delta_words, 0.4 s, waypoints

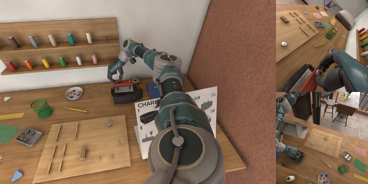R -132 527 633, 1 100 0, -95 1 -32, 18, tips 15 31 124, 24 64 125, 6 64 125, -10 40 62, -21 39 57. Base. Head -60 45. Camera 705, 0 71 71, 100 0 0

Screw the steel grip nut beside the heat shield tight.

R right 2 down 1 near 2 cw 26 close 15t501512496i499493498m499493497r500500496l500501497 B500500500
